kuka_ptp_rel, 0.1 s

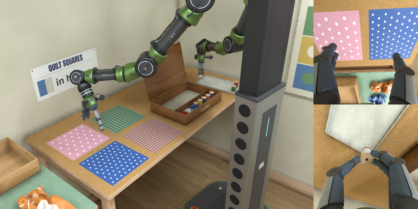R joints 17 18 61 -24 -45 -142, 598 -412 95, 0 0 -100, -73 68 -1, 22, tips 0 -19 145, 12 19 147, -12 21 147. L joints 41 32 52 -27 -114 -45, 443 593 168, 0 0 -100, -100 0 0, 126, tips 0 75 145, 12 -74 147, -12 -74 147. Torso joints 839. Base. Camera -760 1213 965, 66 -58 -48, -67 -74 -4

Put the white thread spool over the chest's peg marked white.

R: PTP_REL {A1 -1.08, A2 -2.44, A3 4.64, A4 0.79, A5 -2.06, A6 -0.92}
R: GRIP(7.4)
